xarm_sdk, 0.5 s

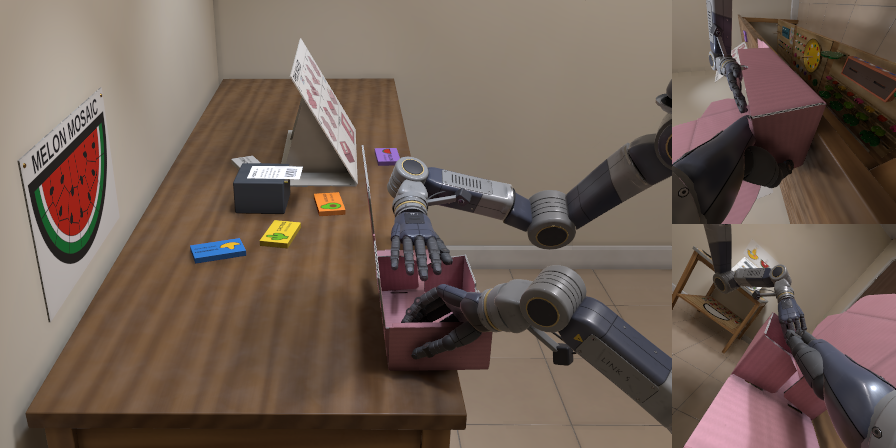R 543 -98 803, 0 52 -86, -1 86 52, 28, tips 49 104 77, 27 144 96, 4 150 106, -17 145 97, -41 120 88. L 570 113 818, 78 6 -62, -4 100 4, 5, tips 15 -38 123, 20 -58 125, 4 -58 124, -12 -58 122, -27 -57 110. Base. Camera 680 1062 1464, 1 -91 -42, -100 -1 -1
right.set_servo_cartesian([542.7, -98.5, 803.3, 149.0, 0.0, -179.5])
right.set_gripper_position(249)
right.move_thumb(48.9, 103.8, 77.3)
right.move_index(26.9, 143.9, 96.5)
right.move_middle(4.3, 150.0, 106.3)
right.move_ring(-17.4, 145.2, 97.5)
right.move_little(-40.8, 120.1, 88.1)
left.set_servo_cartesian([570.0, 112.7, 817.8, 176.0, 51.3, 179.2])
left.set_gripper_position(43)
left.move_thumb(14.9, -38.4, 123.2)
left.move_index(20.3, -58.0, 124.8)
left.move_middle(3.8, -58.4, 123.9)
left.move_ring(-12.3, -57.6, 121.6)
left.move_little(-27.5, -57.4, 109.7)
base.move(0.0, 0.0, 0.0)

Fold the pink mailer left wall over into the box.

right.set_servo_cartesian([543.2, -98.7, 802.5, 148.9, 0.2, -179.6])
right.set_gripper_position(244)
right.move_thumb(54.7, 104.4, 74.2)
right.move_index(26.8, 143.1, 97.1)
right.move_middle(4.4, 153.2, 102.1)
right.move_ring(-17.6, 144.8, 97.7)
right.move_little(-40.3, 122.0, 86.1)
left.set_servo_cartesian([569.7, 112.1, 788.4, 175.6, 50.9, 178.7])
left.set_gripper_position(4)
left.move_thumb(16.5, -49.2, 119.2)
left.move_index(20.3, -51.5, 122.7)
left.move_middle(4.4, -57.3, 122.9)
left.move_ring(-12.0, -55.9, 121.0)
left.move_little(-27.4, -57.8, 109.7)
base.move(-0.1, 0.0, 0.0)
